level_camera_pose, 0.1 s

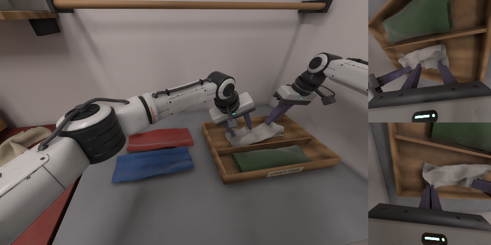R 367 372 504, -20 96 21, -97 -16 -20, 3. L 220 363 437, 49 82 29, -86 52 0, 55. Base. Camera 411, 0 60 80, 100 0 0
R592593376480596521403484480003 L555591359549582529414552500055 B500500500

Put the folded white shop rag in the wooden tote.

R592593376480596521403484480004 L553590359547584527413549498055
